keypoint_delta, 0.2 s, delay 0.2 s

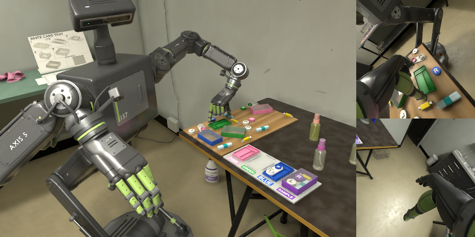R -120 371 430, 0 100 0, 85 0 -53, 96, tips 15 -12 123, 21 106 124, 4 106 125, -13 107 122, -28 104 102. L 142 567 1143, 0 100 -1, 88 0 48, 67, tips 15 9 124, 15 -103 125, 6 -43 74, -10 -40 66, -22 -39 59. Base. Camera 620, -4 44 90, 100 8 0

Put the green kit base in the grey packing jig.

R500500500 L500515500496500499504500503t500500500i500500500m500500500l501500500
